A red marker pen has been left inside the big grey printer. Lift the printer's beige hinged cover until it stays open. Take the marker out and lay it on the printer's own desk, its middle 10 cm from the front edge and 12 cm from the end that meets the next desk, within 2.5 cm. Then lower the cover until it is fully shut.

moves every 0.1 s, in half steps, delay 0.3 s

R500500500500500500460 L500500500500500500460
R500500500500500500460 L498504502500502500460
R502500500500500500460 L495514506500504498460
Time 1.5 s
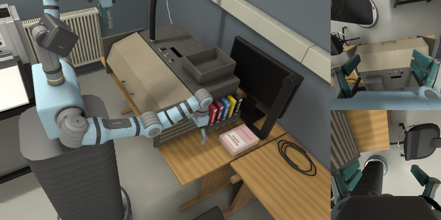C547 R549750444500600500537500407120e496711422 L437680565500600500463500593120e385631536

R504502500500500500460 L492530515498508496460
R508504501500500498460 L487550523498514496460
R510506503500500498462 L487572529499520494462
R512506503 L491592531501526492500
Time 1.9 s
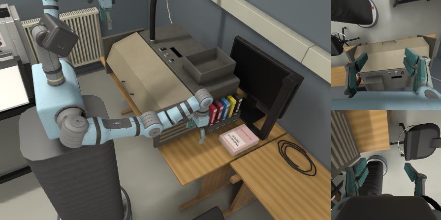C547 R549750444500600500537500407083e496711422 L436682566501600500465500594081e384632536

R514508501500500498500 L499602530505532492500
R514508500 L505604525509534495500
R514508498502500496500 L512606519513536495500
R517508496 L514604516515536496500
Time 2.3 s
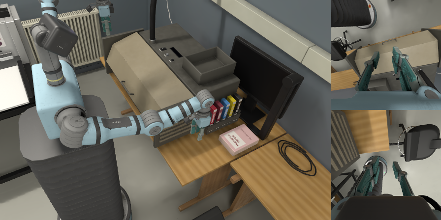C547 R552751444501600500537500407036e497709422 L434698572506600498480503598034e377641546

R515508496 L515600514514536498500
R513508493500500498500 L512602515516536500500
R513508489 L510602515516536498500
R516508486 L510602515516536498500
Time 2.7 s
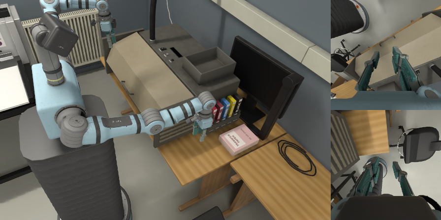C547 R555753444502600501537500407036e498706422 L437720576510599504505496600034e373656557

R512504481502500498500 L509600513514536498500
R509498477 L505598509514536498500
R503496472500500500500 L503600506515536494500
R499492472 L502598504515536494500e481596504
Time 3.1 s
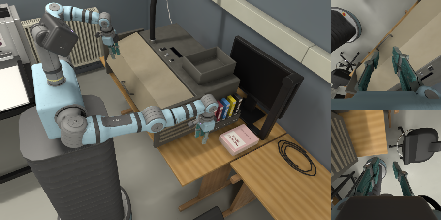C547 R557755442503600501537500407036e499701421 L439741579512599511530486594034e373671563

R497490472498500502500 L502600504515536492500e488572499
R499490472 L498598502515534492500e485556494
R499494474 L496592500515534490500e477576487
R501494474 L498584500515534490500e468590476
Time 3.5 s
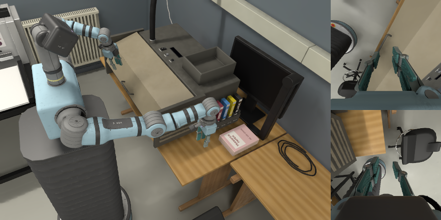C547 R558754436503600502537500407036e499705418 L440762581520597516552476582034e371690565

R503494472498500502500 L500578500517532488500
R505498472 L502572500519530488500
R507496473500500502500 L507566507521528488500
R509496473 L515562514519524490500
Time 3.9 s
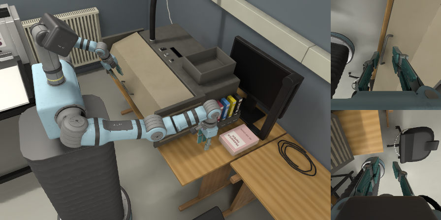C547 R558752431503600501537500407036e500707414 L439781581531593519568464564034e366705562

R505496474 L520558516515516496500
R501494476 L524556517
R496492479500500502500 L521544512502502502500
R496494485 L515530506
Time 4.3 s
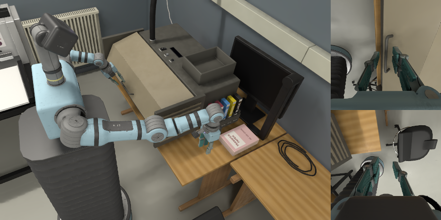C547 R559751425501600501537500407036e501705412 L442794583542588523575452545034e362724554

R495494489 L510518503500500502500
R495496493 L504512502
L502506500
hold
